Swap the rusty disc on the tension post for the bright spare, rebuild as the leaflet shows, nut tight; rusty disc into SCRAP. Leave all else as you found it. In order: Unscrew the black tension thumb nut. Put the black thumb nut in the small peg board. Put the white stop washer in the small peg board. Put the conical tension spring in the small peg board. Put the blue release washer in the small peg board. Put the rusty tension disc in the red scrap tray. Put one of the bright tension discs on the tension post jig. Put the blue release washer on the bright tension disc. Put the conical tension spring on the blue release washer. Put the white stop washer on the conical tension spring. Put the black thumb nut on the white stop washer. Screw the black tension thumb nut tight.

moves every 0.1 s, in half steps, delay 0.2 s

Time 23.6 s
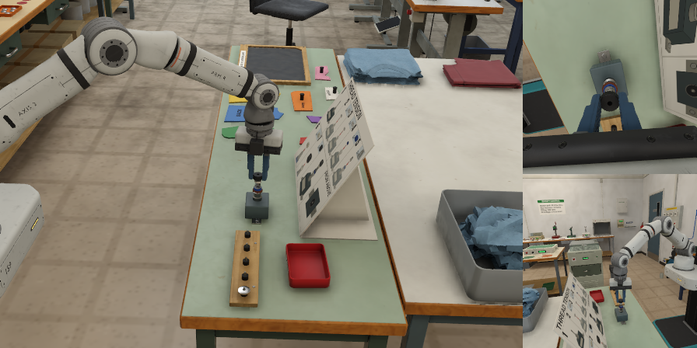C530 R499695576500600500600500504023e423599539

R500498500498380501500
R500498500498380501500
R500498500498380501500
R500498500498380501500
R500498500500386500500
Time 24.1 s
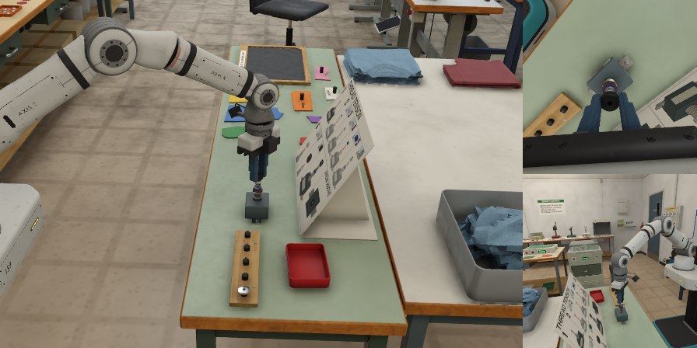C530 R499695576500600500547500588023e423600539

R500498500500426500500
R500498500500470500500
hold
hold
R500498500500500500510
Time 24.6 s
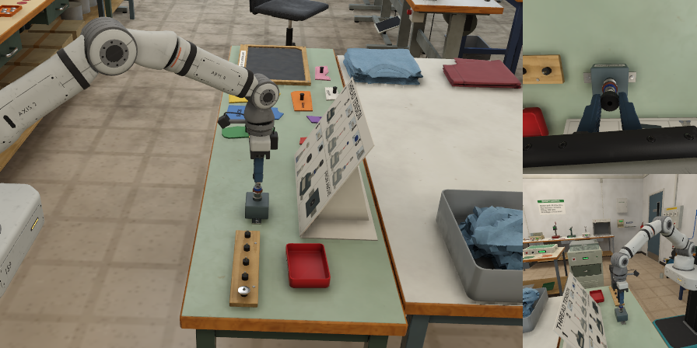C530 R499695576500600500495500600023e423600539

R500498500500500500508
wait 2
R499500498498506501500
R499502498498544501500
R498502501500584500500
R498500501500608500500
